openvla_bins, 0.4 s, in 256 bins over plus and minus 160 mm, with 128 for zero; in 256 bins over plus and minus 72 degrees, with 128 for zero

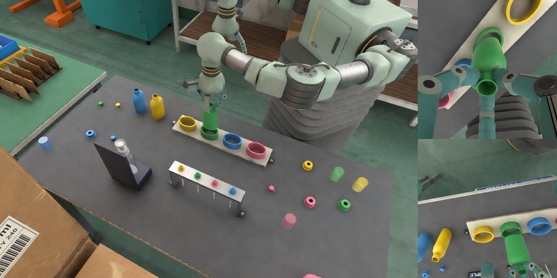R 57 -333 1031, -1 62 79, 39 73 -57, 142, tips 0 -82 147, 71 41 147, -71 41 147. L 5 -121 961, -2 62 78, -70 -57 43, 17, tips 0 16 146, 15 -9 145, -14 -9 145. Base. Camera 861, 1 -62 -79

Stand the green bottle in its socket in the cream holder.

128 128 128 128 128 128 255 128 128 128 128 128 128 128 128 128 126 135 139 128 128 127 4 128 128 128 128 128 128 128 128 128 128 128 128
